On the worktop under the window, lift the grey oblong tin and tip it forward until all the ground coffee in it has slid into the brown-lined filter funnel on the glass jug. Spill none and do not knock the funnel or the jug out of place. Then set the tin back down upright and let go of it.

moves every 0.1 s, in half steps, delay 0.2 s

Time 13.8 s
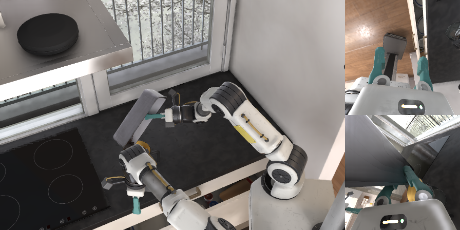C547 R473782510400498494495568573003e541720467 L473773415500600500512500599072e523718353

R508498494509494517500
R508500494509496517500
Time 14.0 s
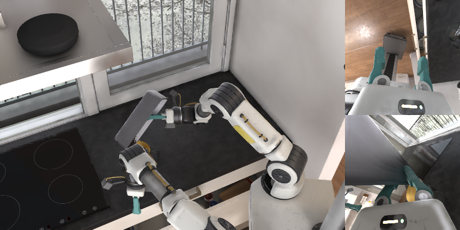C547 R474782510401494492490564576002e540722469 L473773415500600500512500599072e523718353

R507498496510496515500
R508498497510494518500
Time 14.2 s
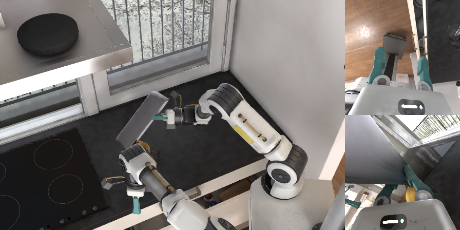C547 R474782509401489490485561578002e539724470 L473773415500600500512500599072e523718353

R508500497510494518500
R508500497510494518500
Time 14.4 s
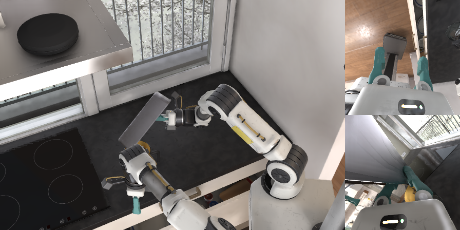C547 R475782509402484488481557580002e539727472 L473773415500600500512500599072e523718353

R508500497512494520500
R510502496510492521500e502532527
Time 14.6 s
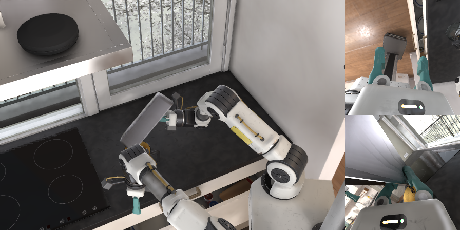C547 R476783509403479485476553581002e538730473 L473773415500600500512500599072e523718353

R510502496512492522500e509532534
R510502496510492521500e515530536
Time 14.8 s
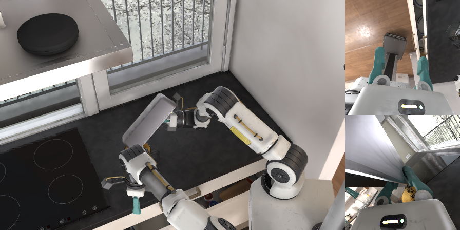C547 R476783509405473482471548583002e538733475 L473773415500600500512500599072e523718353

R510500496509494520500e512526528
R508500497506494517500e509524522
